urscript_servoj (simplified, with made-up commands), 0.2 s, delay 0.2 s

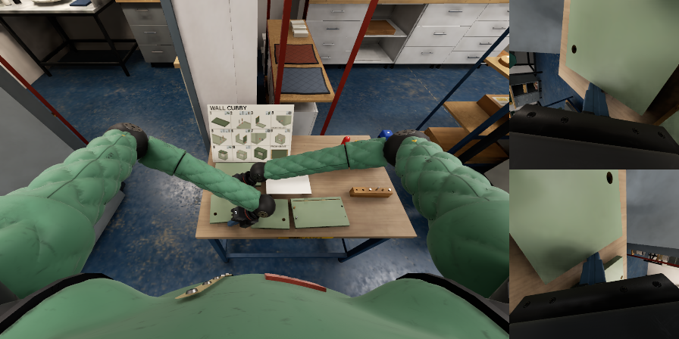R joints 63 26 -111 97 78 -22 -117, 596 117 18, -4 68 -73, -6 73 68, 0. L joints 65 19 -123 108 65 -103 109, 437 104 18, -7 68 -73, 6 -73 -68, 0. Torso joints 889. Base. Head 0 54. Camera 138 -1 857, 57 0 -82, 0 -100 0
right: servoj([1.0985, 0.4614, -1.9325, 1.6898, 1.3586, -0.3829, -2.0479])
right: rq_move(255)
left: servoj([1.1398, 0.3307, -2.1460, 1.8876, 1.1417, -1.8031, 1.9097])
left: rq_move(255)
set_torso([0.889])
set_base([0.000, 0.000, 0.0000])
set_head([0.0001, 0.9503])

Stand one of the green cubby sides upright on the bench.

right: servoj([1.1618, 0.4408, -1.9456, 1.7538, 1.2278, -0.5330, -1.8558])
left: servoj([1.1815, 0.3975, -2.1221, 1.9874, 1.0971, -1.7238, 1.9081])
set_base([0.000, 0.000, 0.0002])
